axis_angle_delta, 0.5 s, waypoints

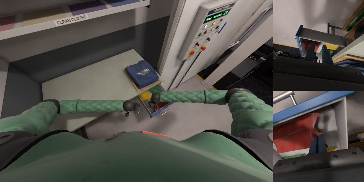R 511 -176 749, 4 0 -100, -45 89 -2, 3. L 443 -30 856, 27 -43 -87, 85 53 0, 22. Base. Head 0 58. Camera 131 -1 1665, 52 0 -85, 0 -100 0

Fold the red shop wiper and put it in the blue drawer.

right position: 1.6 -2.6 2.5; rotation: 0.89 0.30 0.34 0.5; gripper: 0.4
left position: 0.0 0.1 0.0
base: 0.0 0.0 0.0
head: -0.1 -0.1
